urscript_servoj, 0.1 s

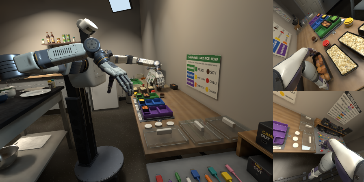R joints 63 97 -49 126 -104 71 -136, 441 -420 231, 0 0 -100, 98 -18 0, 96, tips 15 -12 123, 21 106 124, 4 106 125, -13 107 122, -28 104 102. L joints 78 68 -91 78 126 -65 -77, 539 392 56, 0 -1 -100, -27 96 -1, 96, tips 15 16 122, 22 -110 122, 3 -109 122, -13 -116 117, -28 -111 97. Torso joints 688. Base. Camera 667 -1004 400, -24 93 -27, 97 23 -7
servoj([1.0956, 1.6867, -0.8595, 2.2004, -1.8207, 1.2440, -2.3777]) # right
rq_move(0) # right
set_thumb([0.015, -0.012, 0.123]) # right
set_index([0.021, 0.106, 0.124]) # right
set_middle([0.004, 0.106, 0.125]) # right
set_ring([-0.013, 0.107, 0.122]) # right
set_little([-0.028, 0.104, 0.102]) # right
servoj([1.3699, 1.1864, -1.5879, 1.3530, 2.1983, -1.1330, -1.3427]) # left
rq_move(0) # left
set_thumb([0.015, 0.016, 0.122]) # left
set_index([0.022, -0.110, 0.122]) # left
set_middle([0.003, -0.109, 0.122]) # left
set_ring([-0.013, -0.116, 0.117]) # left
set_little([-0.028, -0.111, 0.097]) # left
set_torso([0.688])
set_base([0.000, 0.000, 0.0000])

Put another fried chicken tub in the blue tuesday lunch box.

servoj([1.0955, 1.6877, -0.8602, 2.1998, -1.8201, 1.2423, -2.3787]) # right
servoj([1.4228, 1.1949, -1.5642, 1.4412, 2.1585, -1.1470, -1.2251]) # left
rq_move(2) # left
set_thumb([0.015, 0.005, 0.125]) # left
set_index([0.023, -0.105, 0.123]) # left
set_middle([0.003, -0.103, 0.123]) # left
set_little([-0.028, -0.112, 0.097]) # left
